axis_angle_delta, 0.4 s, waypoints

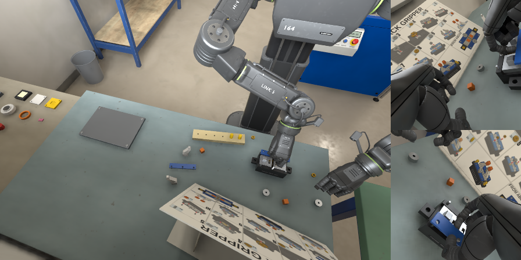R 493 8 51, -12 -1 -99, 99 0 -12, 7, tips 16 25 91, 16 51 92, 5 38 52, -8 36 47, -18 35 42. L 564 132 80, 12 -18 -97, -68 70 -22, 13, tips 14 -21 91, 14 -58 91, 5 -37 63, -8 -34 55, -18 -33 50. Base. Camera 855 -162 677, -52 -17 -84, -30 95 -1

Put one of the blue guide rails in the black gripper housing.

right position: 0.0 0.0 -0.9; gripper: 0.0; thumb: 0.1 0.5 -0.2; index: 0.0 -0.4 -0.2; middle: 0.0 0.0 0.0; ring: 0.0 0.0 0.0; little: 0.0 0.0 0.0
left position: 0.0 0.0 0.0; thumb: 0.0 0.0 -0.1; index: 0.0 0.1 0.0; middle: 0.0 0.0 0.0; ring: 0.0 0.0 0.0; little: 0.1 0.0 0.0
base: 0.0 0.0 0.0
